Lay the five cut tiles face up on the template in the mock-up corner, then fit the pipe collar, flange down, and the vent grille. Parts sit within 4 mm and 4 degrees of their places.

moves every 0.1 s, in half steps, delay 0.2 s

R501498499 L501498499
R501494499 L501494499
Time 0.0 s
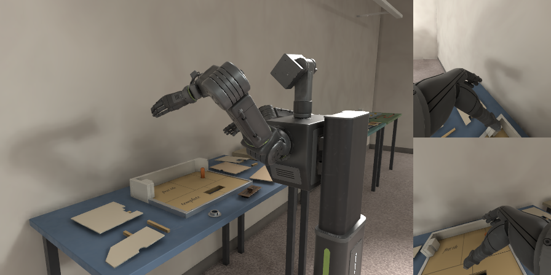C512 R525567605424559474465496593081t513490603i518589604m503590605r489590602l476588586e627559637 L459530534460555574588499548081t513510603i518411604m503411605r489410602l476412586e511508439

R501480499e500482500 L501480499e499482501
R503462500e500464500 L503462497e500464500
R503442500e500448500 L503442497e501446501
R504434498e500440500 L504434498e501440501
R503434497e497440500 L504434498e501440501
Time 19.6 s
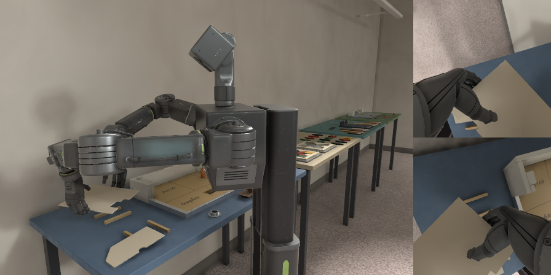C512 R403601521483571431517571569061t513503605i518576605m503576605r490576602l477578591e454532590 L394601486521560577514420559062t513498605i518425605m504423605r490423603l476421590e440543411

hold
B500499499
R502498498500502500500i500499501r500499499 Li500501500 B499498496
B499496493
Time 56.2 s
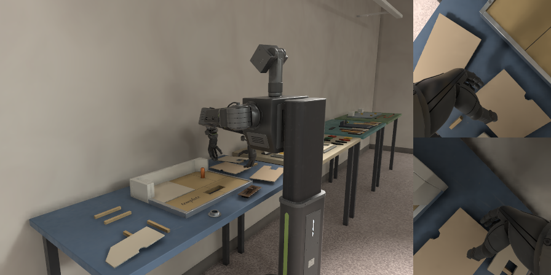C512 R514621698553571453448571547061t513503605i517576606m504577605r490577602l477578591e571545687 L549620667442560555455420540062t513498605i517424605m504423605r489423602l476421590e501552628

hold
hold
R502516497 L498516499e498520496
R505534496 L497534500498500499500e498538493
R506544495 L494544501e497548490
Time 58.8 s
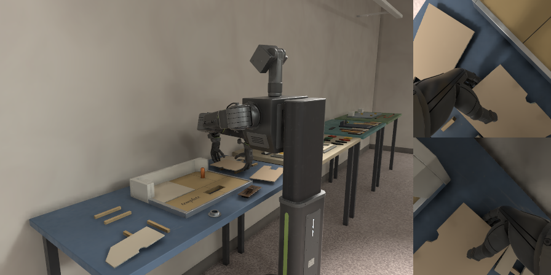C512 R518625695552571453448570548063t513503605i518579606m503576605r490578602l477578591e575544690 L545624670443561555455421541064t513498605i518421606m503421605r489422602l476421590e499557626

R502396494500524500500 L476394472500522500500e455408476
R503426492500538497500 L460426457500536500500i499503499e442412461
R504458491500548497500i500498500r501498501 L447458448500548500500
R505480486498554499500 L438480443500554500500
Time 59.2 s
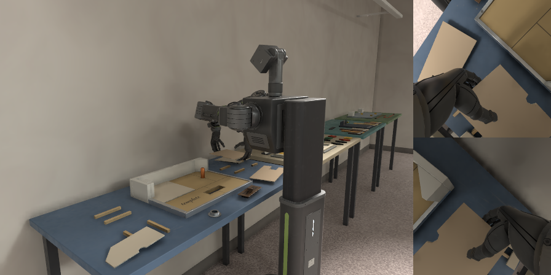C512 R518608695549571450450570551062t513503605i518577605m503576605r489577601l477578591e579534692 L544607669446561558457421543063t513498605i518423605m503423605r489423602l476421590e495542626

R506490485500558500500i500498500 L435490444500558500500i500502500
R510496480500558500500e525478506 L434494445500558500500
R513496480500558500500 L433494450500558500500r501501499
R515496476500558500500 L433494452500558500500i500501501
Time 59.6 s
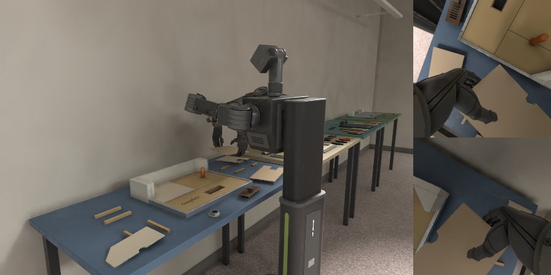C512 R518602693534571438466570563061t513503605i518576605m503576605r490577602l477578591e583529693 L535602661464561571470420553062t513498605i517424604m503423605r489423603l476421590e483533616

R515494474500558500500 L432494457500558500500
R516494469500558500500 L433496460500558500500l500499500
R517494468500558500500 L432496464502560501500
R518496463500558500500e534488508 L434496468502560501500l501501501e451490393
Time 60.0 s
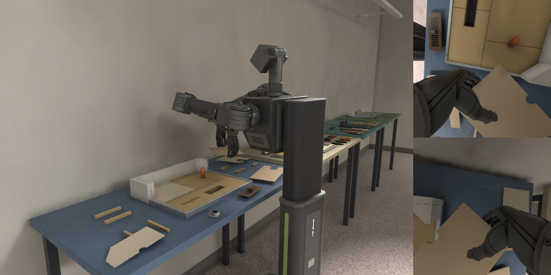C512 R520602690512571431488570570061t513503605i518576605m503576605r490577602l477578591e588525694 L525601654488561579488421560062t513498605i517423605m503423605r490424602l476421590e470531602

R516494465500554500500 L439496472502554501500r499500500
R515494466500546500500r500499500 L448496479500546500500
R511496476500534500500 L464496485500534500500
Li501502501r500500501
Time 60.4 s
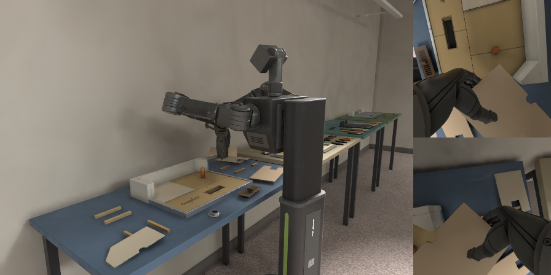C512 R521601684490571431511570570061t513503605i518576605m503576605r490577602l477578591e593522695 L515601648514560579508420560062t513498605i517423605m503423605r490424602l477421590e461530585

R503498492
R502498497 L498498499
Ri499499500 Li500502500
hold
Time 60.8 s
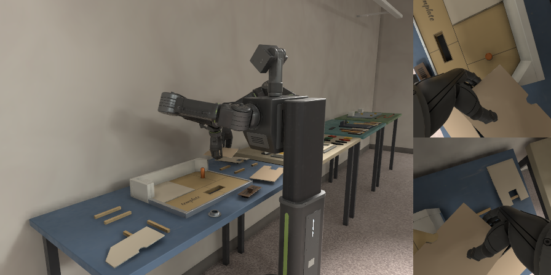C512 R522601682480571433521570568061t513503605i518576605m503576605r490577602l477578591e595520695 L511600647525560576516420558062t513498605i518423606m503423605r489423602l477422590e459529577

Rr499499500 L503498500
R505498504500502500500 L504498505500502500500 B499501502
R512498511 L508498513r500501499 B497502505
R517498520500504500500r500499500 L512498521500504500500i499501500 B495504508
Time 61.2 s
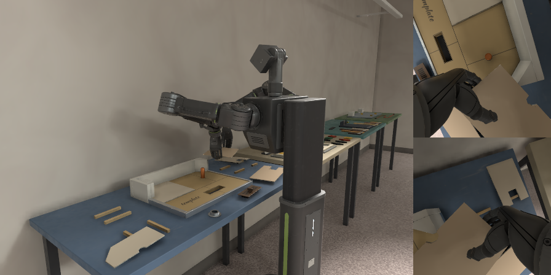C512 R522601682479571433521570568061t513503605i517576605m503576605r489577602l477578591e595520695 L511600647525560576517420558062t513498605i518424606m503423605r490423603l477422591e459529577

R524498528500506500500i501499500 L517498531500506500500 B494506511
R530498536500506500500r501499500 L521498539500508500500 B492508514
R534498544500508500500 L523500549500508500500 B490509517
R538498551500510500500 L526500557500508500500 B489509519
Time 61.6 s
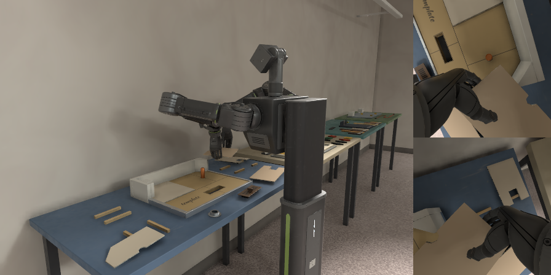C512 R522601681479571433521571568061t513503605i517576605m503576605r489577602l477578591e595520694 L510600646525561576517420558062t513498605i517424606m503423605r490423602l477422591e460529575

R542498556500510500500i500499501 L530498561500510500500e525500564 B489510521
R546498560500510500500 L531498566502510501500e525498563 B489510521
R545500561500510500500 L530498566502512501500r500500501 B488510521
R545498560500512500500 L530498565501510501500i500501500 B488510520
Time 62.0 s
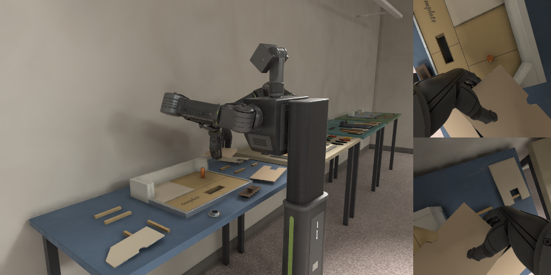C512 R521601680480571432520571568061t513503605i518577605m503576605r490577602l477578591e595522690 L510600645524561575516421559062t513498605i517424606m503423605r490423602l477422590e462530572

R544498555500512500500 L530498561500510500500 B489510520
R541498550501510499500 L529498556501510499500 B490509518
R534500545501508499500e527502504 L523498551501508499500 B491508516
R528500540501506499500i500498499e520502503 L519498543501508499500 B493506513
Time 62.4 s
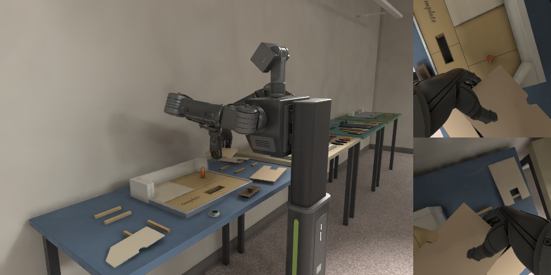C512 R521601680479570432520571567061t513503605i518577606m503576605r490577602l477578591e596523686 L510600645524561575517421559062t513498605i517423605m503423605r489423603l477422590e467530569

R523498530500506500500e516500502 L515498533i501502500 B495505509
R518498522 L511500523500504500500 B497503506
Lr500501499
L504498504r500502499
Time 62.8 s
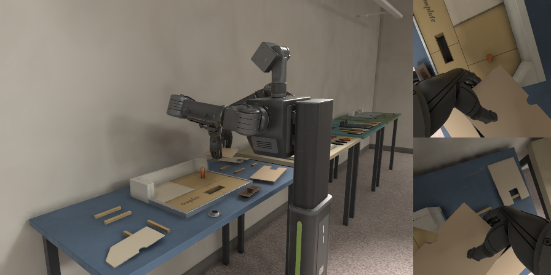C512 R522601681480571432521571567061t513503605i518575605m503576605r490577602l477578591e596523683 L511600646525561575517420558062t513498605i518424605m503423605r489422603l477422590e470532566

Ri499500500
hold
hold
Ri500500501 Li499500500
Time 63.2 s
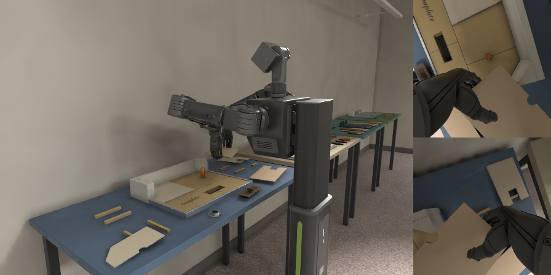C512 R522601682479571432521571567061t513503605i517576605m503576605r490577602l477578591e596523683 L511601647525561575517421558062t513498605i518424605m503423605r490424602l477422590e470532567

hold
Lr500500501
hold
Ri501499500
hold
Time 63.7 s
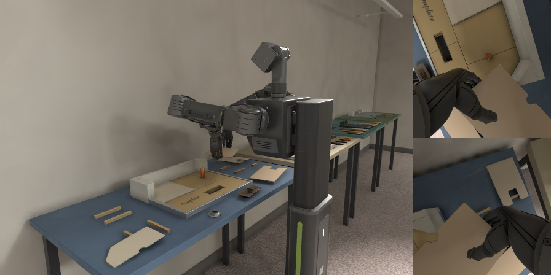C512 R522601682479571432521571567061t513503605i517577606m503576605r490577602l477578591e596523683 L511600647525561575517421558062t513498605i517424605m503423605r490423602l477422590e470532567

hold
R504500477500516500500e508508503 L482500487500516500500
R506500459497532500500e525516507 L463500477500532500500
R508500438497548500500e534526510 L445502467500548500500
R508500427497556500500e534530510 L436500464500556500500r500501499
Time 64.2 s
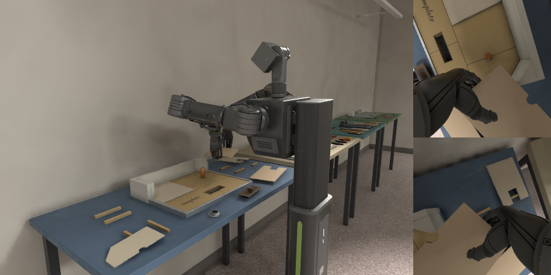C512 R522601681478571433522571567061t513503605i518577606m503576605r490577602l477578591e597523683 L511600647527561575518421558062t513498605i517424605m503423605r490423603l477422590e470532567

R507500420497558500500i499499500r499499500 L435502465500558500500i501500500
R506500415496560501500 L438502468500560500500
R506502412496560501500e507506502 L440502471500560500500
R503500410494562503500e494506500 L442502472499562499500i500501500l500501500
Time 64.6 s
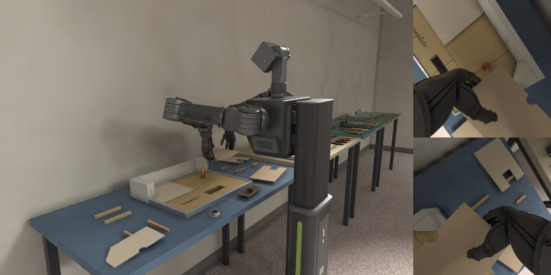C512 R523601671460570440540572557061t513503605i518577606m503576605r490577602l477578591e602527685 L502601641546561564533421551062t513498605i517423605m503423605r490423602l477422590e466535558

R501500407496562501500i500498500e483500499 L444502475500562500500
R499500405497562503500 L449502477500562500500l500502501
R495502404497562503500r501500500 L454502480500562500500r500501501l499501501e503500509
R492502401496562504500 L457502480499562501500e506486516
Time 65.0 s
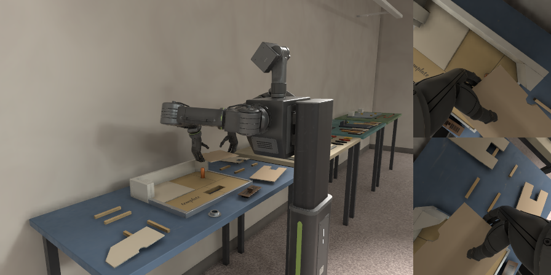C512 R523602658442568456555573540061t513503605i517577605m503576605r489577602l477578591e603527685 L493601637565561545548421538062t513498605i518423605m503423605r490423602l477422590e464538553

R491502399496562504500 L461502482499560501500l499500500e510474526
R487502398496560504500i501499500 L465502483499560501500r500501500e514470533
R484500397497560503500 L469502485500560500500e517468536
R480500396497562503500 L472500485500562500500e518474537
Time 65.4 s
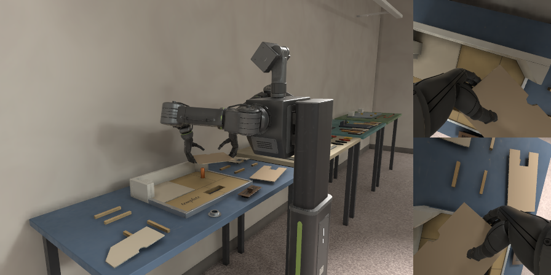C512 R521602645430567474563575521061t513503605i517576605m503576605r490577602l477578591e593525683 L486602633576561524557421522062t513498605i518423605m503423605r489423602l477422591e464538554

R476502394497562503500r500499500 L475500485501562501500i499501501l500499500e518478537
R473502394498562504500 L479500484500562503500e518484537
R470502394498562504500 L484500482500560503500e517488536
R466502395498562504500i499499500 L488502481499560501500e516494529
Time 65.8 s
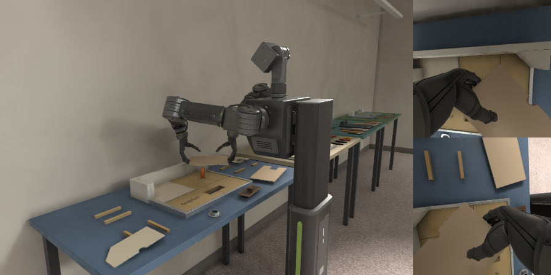C512 R517603628424565502565576496061t513503605i518577605m503576605r490577602l477578591e575524677 L481603630579561494561421500062t513498605i518423605m503423605r489423602l477423591e467533560

R463502395497562506500 L491502478499560501500e513498526
R460504398498560507500r500498501 L495504477499560501500i500502500e515492525
R461518405500556506500e407546409 L498518477499556501500e515498525
R464534417500550506500e425574422 L502534479501550501500
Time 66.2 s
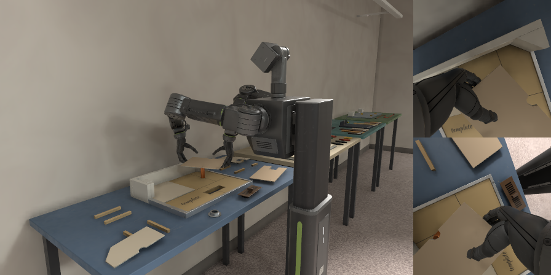C512 R512603612428564527558577474061t513503605i518577605m503576605r490577602l477578591e555526665 L478603626572561468558421480063t513498605i517423606m503423605r489423602l477422591e469531564

R475558441500536503500e450606449 L503558486500536500500
R487574466 L503574492500522500500i501501500
R496578487r499499499e497620494 L503578497i501501499
R502572496499502501500i500499500e510608505 L504572499
